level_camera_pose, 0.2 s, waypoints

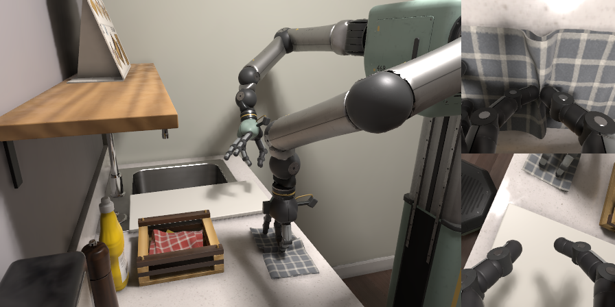R 76 401 1045, 10 81 -58, -75 -32 -57, 32, tips 0 -26 145, 23 102 129, 0 24 147, -23 102 129. L 132 535 770, 0 100 -1, 18 -1 -98, 0, tips 0 11 145, 23 -78 145, 0 -6 146, -23 -77 145. Base. Camera 1465, 0 33 94, 100 1 0
R519600511510581442425468443032t500500500i500500500m500500500r500500500 L533634442500600499518499402000t500500500i500500500m500500500r500500500 B500500500

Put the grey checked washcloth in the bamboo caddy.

L533632443t500472484i500499500m500538472
